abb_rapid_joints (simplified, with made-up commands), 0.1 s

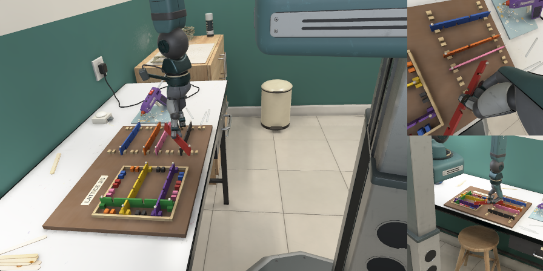R joints 9 62 119 -1 43, 394 -19 842, -37 47 -80, 49 -63 -60, 0, tips 37 49 119, 21 49 122, 6 40 64. Torso joints 820. Base. Camera 38 565 1219, 39 -78 -50, -91 -40 -8
MoveAbsJ [9.0,61.6,119.4,-0.7,42.8], v10, fine, tool0;
g_MoveTo 0.0;
Set_thumb [37.0,49.0,119.4];
Set_index [21.1,48.9,121.5];
Set_middle [5.8,40.3,63.8];
Set_torso [820.3];
Set_base [0.0,0.0,0.0];

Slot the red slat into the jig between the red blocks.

MoveAbsJ [1.1,61.9,117.0,1.0,32.8], v400, fine, tool0;
Set_thumb [32.7,48.1,120.6];
Set_index [20.8,48.4,121.6];
Set_middle [5.8,40.3,63.6];
Set_base [-0.2,0.0,0.0];
